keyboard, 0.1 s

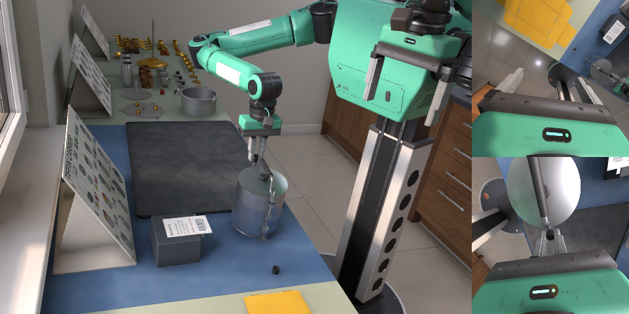R 113 545 1082, 0 100 1, -96 1 -29, 16. L 295 217 668, 0 100 1, -60 -1 80, 110. Base. Camera 1504, 5 46 89, 99 -10 0

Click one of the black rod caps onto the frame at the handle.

R> f1 w1 x15
